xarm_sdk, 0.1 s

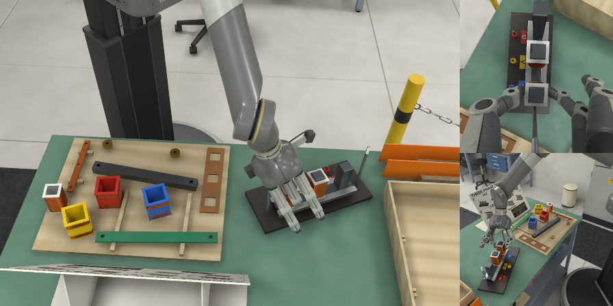R 706 -131 898, 16 33 -93, 91 -42 1, 39, tips 0 -32 176, 30 95 177, 0 30 178, -30 94 176. Base. Camera 1080 -723 1795, -46 48 -75, 72 70 1
arm.set_servo_cartesian([705.6, -131.2, 897.6, 179.4, -21.3, 65.7])
arm.set_gripper_position(216)
arm.move_thumb(0.0, -32.3, 175.5)
arm.move_index(30.3, 94.7, 176.5)
arm.move_middle(0.0, 29.6, 178.0)
arm.move_ring(-30.3, 94.0, 176.0)
base.move(0.0, 0.0, 0.0)

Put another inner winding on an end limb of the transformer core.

arm.set_servo_cartesian([705.7, -131.2, 905.5, 179.4, -21.3, 65.6])
arm.set_gripper_position(298)
arm.move_thumb(0.0, -42.3, 175.5)
arm.move_index(30.3, 109.7, 168.5)
arm.move_middle(0.0, 39.6, 178.0)
arm.move_ring(-30.3, 108.0, 169.0)
